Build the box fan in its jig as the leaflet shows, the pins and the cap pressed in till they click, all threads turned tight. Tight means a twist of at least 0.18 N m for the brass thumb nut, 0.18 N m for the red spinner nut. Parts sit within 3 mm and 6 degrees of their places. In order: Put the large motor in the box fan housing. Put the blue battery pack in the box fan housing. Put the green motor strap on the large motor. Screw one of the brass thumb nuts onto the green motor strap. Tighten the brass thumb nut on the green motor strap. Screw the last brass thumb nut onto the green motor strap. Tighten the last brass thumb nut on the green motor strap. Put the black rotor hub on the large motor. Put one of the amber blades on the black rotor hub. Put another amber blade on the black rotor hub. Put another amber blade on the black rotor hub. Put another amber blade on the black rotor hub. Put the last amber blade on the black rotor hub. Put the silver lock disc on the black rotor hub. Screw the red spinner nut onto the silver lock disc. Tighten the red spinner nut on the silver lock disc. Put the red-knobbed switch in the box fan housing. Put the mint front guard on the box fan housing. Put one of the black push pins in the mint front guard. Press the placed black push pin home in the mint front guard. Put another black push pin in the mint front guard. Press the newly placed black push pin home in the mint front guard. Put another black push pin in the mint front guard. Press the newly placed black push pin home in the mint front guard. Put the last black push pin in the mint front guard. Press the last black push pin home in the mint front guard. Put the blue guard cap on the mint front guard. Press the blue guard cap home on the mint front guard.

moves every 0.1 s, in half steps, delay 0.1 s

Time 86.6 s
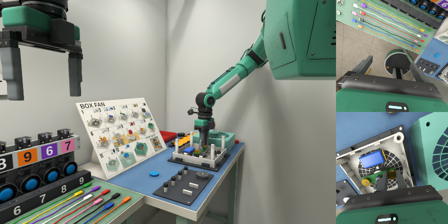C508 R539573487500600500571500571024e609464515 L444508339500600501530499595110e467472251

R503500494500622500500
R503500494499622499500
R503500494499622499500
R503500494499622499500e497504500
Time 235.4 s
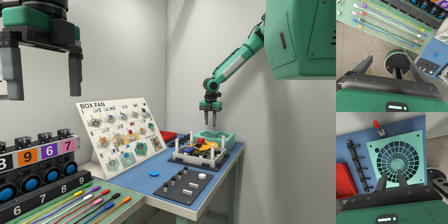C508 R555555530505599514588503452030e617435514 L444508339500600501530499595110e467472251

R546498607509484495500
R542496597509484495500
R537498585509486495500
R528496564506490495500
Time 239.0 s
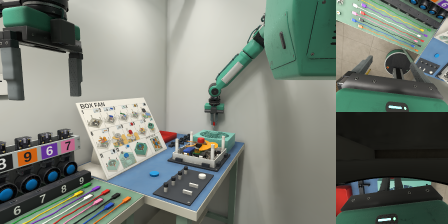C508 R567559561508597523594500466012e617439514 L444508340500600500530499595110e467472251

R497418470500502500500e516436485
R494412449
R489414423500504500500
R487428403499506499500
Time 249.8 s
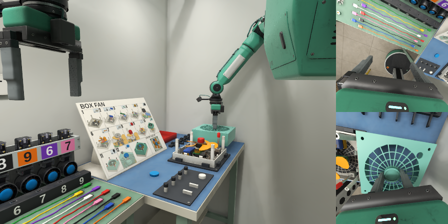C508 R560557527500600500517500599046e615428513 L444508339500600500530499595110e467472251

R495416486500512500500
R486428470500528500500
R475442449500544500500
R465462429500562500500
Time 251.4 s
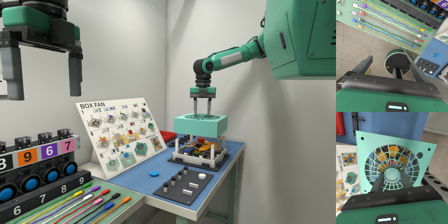C508 R533536478500600500598500483046e614453515 L444508339500600500530499595110e467472251

hold
hold
hold
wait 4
R501520499
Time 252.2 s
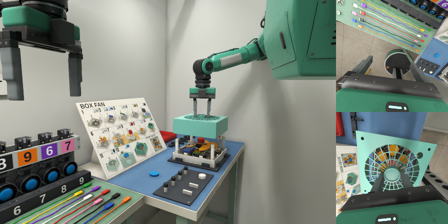C508 R533537478500600500598500481046e614455515 L444508339500600500530499595110e467472251

R503544500
R503556500
R501552499
R502540496
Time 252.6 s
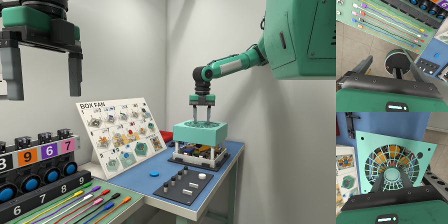C508 R533546478500600500598500481046e614461514 L444508339500600500530499595110e467472251

R503528497
R501522499
R501520499
R501516499
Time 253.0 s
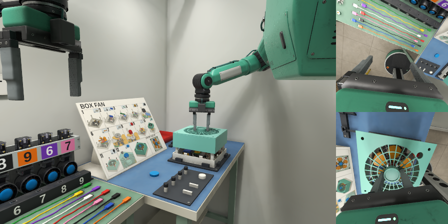C508 R533553478500600500598500481046e614468513 L444508339500600501530499595110e467472251

R501510499
R503508497
R503506497
R501508499
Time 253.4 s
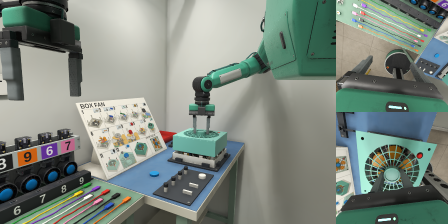C508 R533556478500600500598500481046e614471512 L444508339500600500530499595110e467472251

R500508497
R500508497
R501506499
R501506499
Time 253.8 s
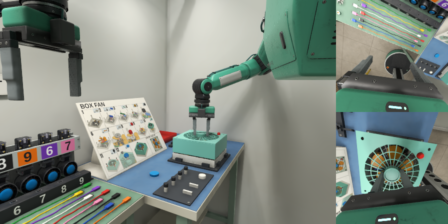C508 R533558478500600500598500481046e614473512 L444508339500600500530499595110e467472251

R501504499
R501502499
hold
hold
R501502499500500500510
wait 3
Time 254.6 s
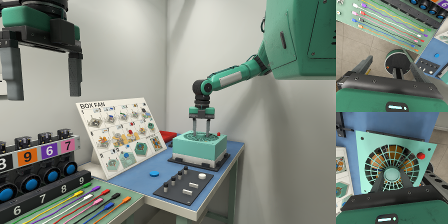C508 R533559478500600500598500481046e614474511 L444508339500600501530499595110e467472251

hold
hold
R503494497
R503486497
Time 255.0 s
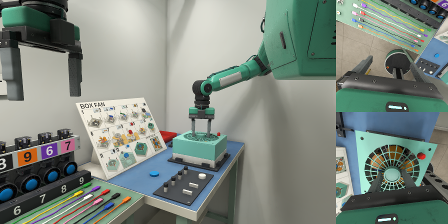C508 R533559478500600500598500481055e614474511 L444508339500600501530499595110e467472251

R501478499
R501472499
R498472491500494500474
R492480480500484500500
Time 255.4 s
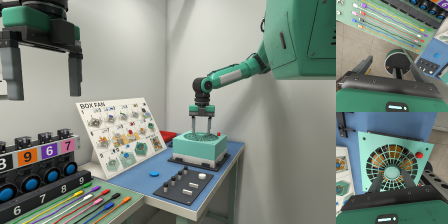C508 R533556478500600500598500481056e614471512 L444508339500600501530499595110e467472251

R483490461500470500500
R476496441500454500500
R464500422501438501500
R459502407501428501500
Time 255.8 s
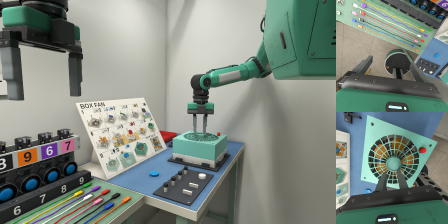C508 R530553471500600500600500501030e611479511 L444508339500600500530499595110e467472251

R454510399501420499500
R452522394501416499500
R455538400500420500500
R460552412500428500500
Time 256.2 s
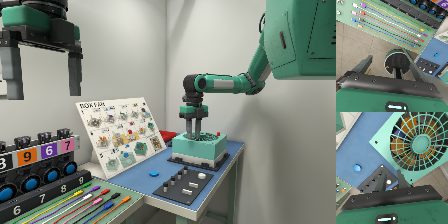C508 R520556451501600501584499554030e597500503 L444508339500600500530499595110e467472251

R469560428500444500500
R478560449501460501500
R487552468500476503500
R495538486499488501500
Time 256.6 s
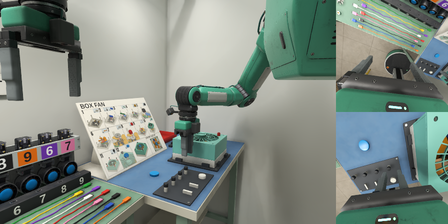C508 R513568436501600501555499584030e584512494 L444508339500600501530499595110e467472251

R500524494
R501512499500498500500
hold
hold
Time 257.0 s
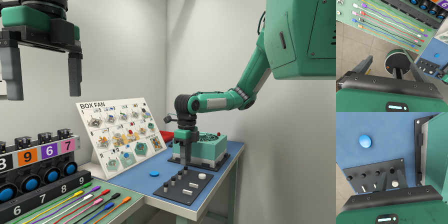C508 R512574434500600501550499587030e584515492 L444508339500600501530499595110e467472251

hold
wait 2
R503500503
hold
R503498500
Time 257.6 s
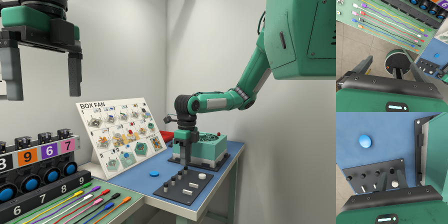C508 R512574434500600501550499587030e584515492 L444508339500600501530499595110e467472251

hold
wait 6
R503504500
R503510500
R503518500
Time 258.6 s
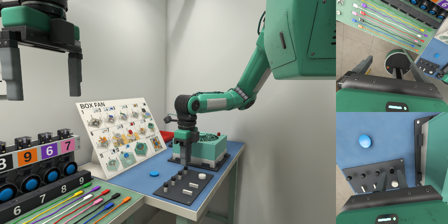C508 R512574434500600501550499587030e584515492 L444508339500600501530499595110e467472251

R503522497
R503520497
R501514499
hold
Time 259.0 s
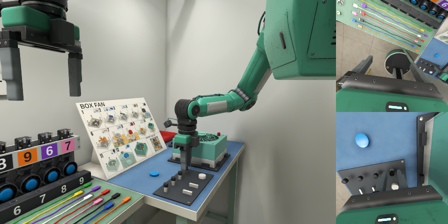C508 R513578434500600501550499587030e585516491 L444508339500600501530499595110e467472251

R503502500
R503500500500500500470
hold
hold
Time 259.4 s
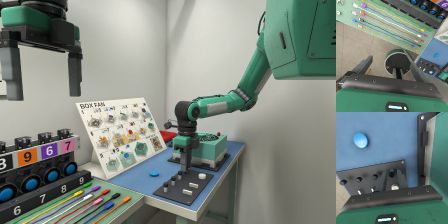C508 R513580434500600501550499587023e585516491 L444508339500600501530499595110e467472251

hold
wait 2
R501492499
R501488499
R500484500
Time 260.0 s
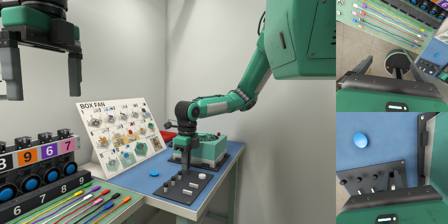C508 R513579434500600501550499587013e585516491 L444508339500600501530499595110e467472251

R501482501
R503480500
R501476501
R499460511
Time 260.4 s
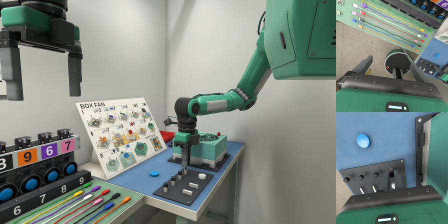C508 R513576434500600501550499587013e584515492 L444508339500600501530499595110e467472251

R496440525e493470525
R492426548e497454538
R490424569
R486432589
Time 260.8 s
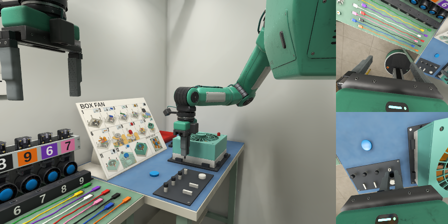C508 R512565439500600501550499587013e584509497 L444508339500600501530499595110e467472251

R483446600
R481466601499500501500
R483484591
R488496570
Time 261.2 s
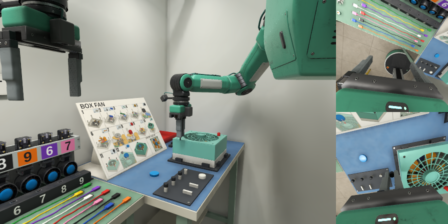C508 R508554459500600500550500587013e588497505 L444508339500600501530499595110e467472251

R492502548
R496504525
R499502511
hold
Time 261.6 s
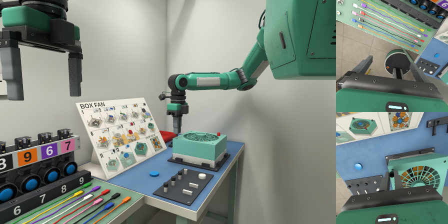C508 R506554470500600500550500587013e591492508 L444508339500600501530499595110e467472251

hold
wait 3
R500498497
hold
hold
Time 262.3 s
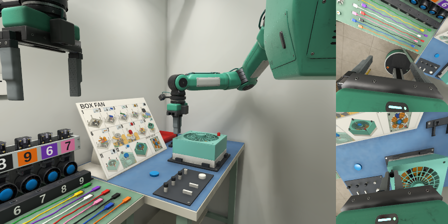C508 R506554470500600500550500587013e591492508 L444508339500600501530499595110e467472251

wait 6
R503506500
R503512500
R504512499
R503510500
